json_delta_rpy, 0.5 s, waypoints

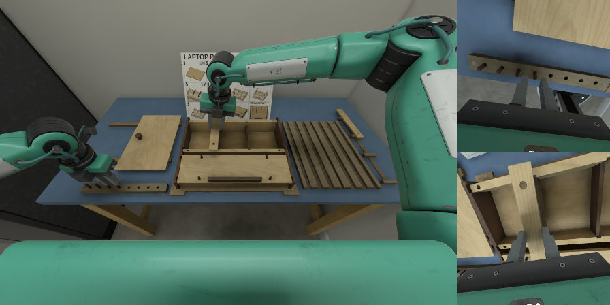R 562 50 118, 7 15 -99, -1 -99 -16, 29. L 367 391 50, 0 0 -100, 0 -100 0, 21. Base. Head 0 52. Camera 130 2 505, 62 0 -79, 0 -100 0

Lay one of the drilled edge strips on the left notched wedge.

{"right": {"position": {"x": 18.1, "y": 102.0, "z": -16.0}, "rotation": {"roll": 2.1, "pitch": -1.4, "yaw": 1.3}, "grip": 0.00}, "left": {"position": {"x": 0.0, "y": -0.2, "z": 0.1}, "rotation": {"roll": -0.1, "pitch": -0.1, "yaw": -0.1}}, "base": {"forward": 0.2, "left": -0.6, "turn_left": 0.0}}
